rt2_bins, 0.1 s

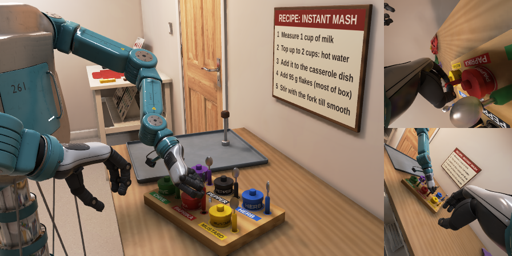R 476 -302 232, 18 30 -94, 47 81 34, 28, tips 15 26 125, 24 68 125, 6 69 125. L 581 1 89, 76 15 -63, -18 98 1, 1, tips 18 -35 107, 19 -57 108, 6 -44 64. Base. Camera 762 -817 530, -24 92 -31, 97 23 -5

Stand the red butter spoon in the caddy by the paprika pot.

0 128 128 128 128 128 128 182 128 128 128 128 128 128 128 128 128 128 128 127 128 127 128 255 128 128 128 128 128 128 128 128 128 128 128 128
